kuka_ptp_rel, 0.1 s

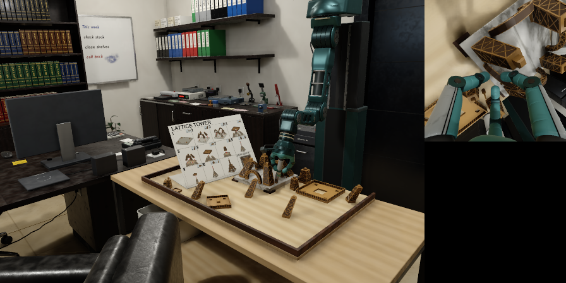R joints -8 6 95 -1 -77 158, 434 12 87, -17 -29 -94, -86 -41 29, 24, tips 0 -21 153, 18 10 152, -17 10 153. Torso joints 766. Base. Camera 1535 806 594, -64 -72 -26, -74 68 -4

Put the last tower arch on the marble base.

PTP_REL {A1 0.00, A2 0.03, A3 -0.08, A4 0.00, A5 0.03, A6 0.00}
GRIP(27.6)
